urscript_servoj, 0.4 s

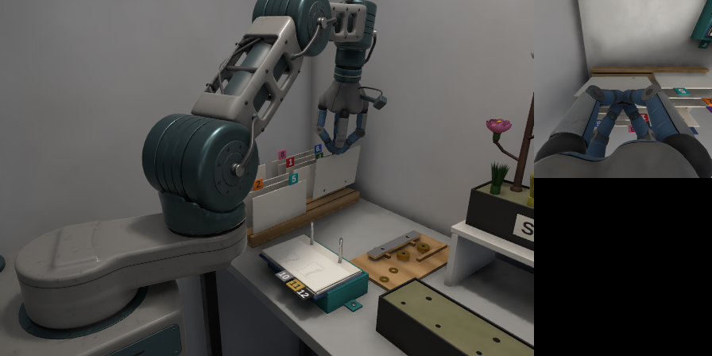R joints 17 -33 45 57 -27 74 -96, 683 150 178, 1 13 -99, -74 67 9, 3, tips 0 -10 157, 11 0 156, 0 11 157, -11 0 157. Torso joints 588. Base. Camera -14 -505 471, 55 75 -37, 80 -60 -2
servoj([0.3016, -0.5754, 0.7816, 1.0001, -0.4704, 1.2872, -1.6711])
rq_move(251)
set_thumb([0.000, -0.010, 0.157])
set_index([0.011, 0.000, 0.156])
set_middle([0.000, 0.011, 0.157])
set_ring([-0.011, 0.000, 0.157])
set_torso([0.588])
set_base([0.000, 0.000, 0.0000])

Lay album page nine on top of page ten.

servoj([-0.0402, 0.1132, 0.8179, 0.8879, -1.2823, 1.2197, -1.2128])
rq_move(255)
set_thumb([0.000, 0.012, 0.142])
set_index([-0.020, 0.000, 0.134])
set_middle([0.000, -0.020, 0.134])
set_ring([0.022, 0.000, 0.133])
set_torso([0.586])
set_base([0.000, 0.000, -0.0004])
